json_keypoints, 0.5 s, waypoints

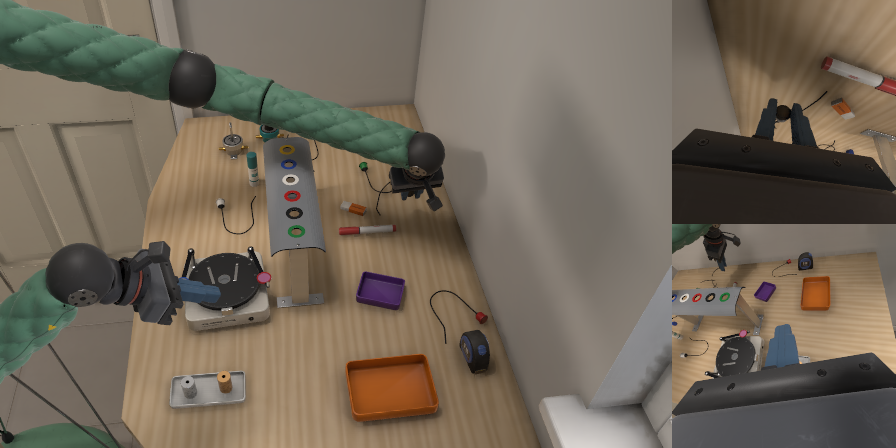R 569 -14 282, 75 29 -59, 36 -93 0, 0. L 958 439 81, 1 42 -91, -99 -12 -7, 20. Base. Camera 742 -652 1078, 3 71 -71, 100 -3 1
{"right": {"points": [478.0, -49.0, 352.5, 565.0, -4.5, 282.1, 572.2, -23.2, 282.0]}, "left": {"points": [957.3, 388.0, 189.7, 938.5, 436.2, 79.6, 978.5, 440.9, 82.2]}, "base": [0.0, 0.0, 0.000]}

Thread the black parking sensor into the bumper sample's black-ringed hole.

{"left": {"points": [922.3, 392.4, 279.4, 928.4, 425.2, 163.7, 946.3, 432.8, 168.5]}}
